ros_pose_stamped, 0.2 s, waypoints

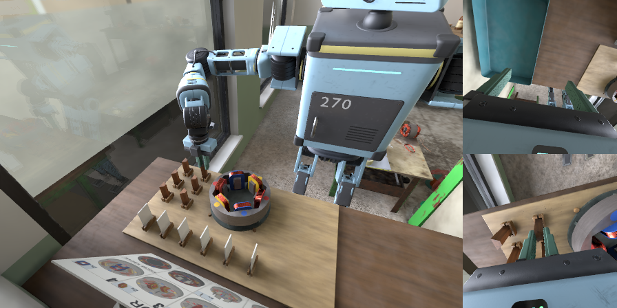R 332 -460 937, 0 0 -100, 0 100 0, 16. L 530 371 1229, 0 0 -100, 0 -100 0, 110. Base. Camera 840 -101 1474, -71 -33 -63, -39 92 -5
right_pose: {position: {x: 0.3324, y: -0.4603, z: 0.9367}, orientation: {x: 0.001, y: 1.000, z: -0.002, w: 0.001}}
right_gripper: {position: 0.0164}
left_pose: {position: {x: 0.5297, y: 0.3714, z: 1.2286}, orientation: {x: 1.000, y: -0.001, z: -0.001, w: 0.002}}
left_gripper: {position: 0.1100}
base: {forward: 0.0000, left: 0.0000, turn_left: 0.000}

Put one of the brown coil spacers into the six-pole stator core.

right_pose: {position: {x: 0.3323, y: -0.4602, z: 0.9368}, orientation: {x: 0.001, y: 1.000, z: -0.002, w: 0.001}}
right_gripper: {position: 0.0076}
left_pose: {position: {x: 0.5297, y: 0.3714, z: 1.2285}, orientation: {x: 1.000, y: -0.001, z: -0.001, w: 0.002}}
base: {forward: 0.0001, left: 0.0000, turn_left: 0.000}
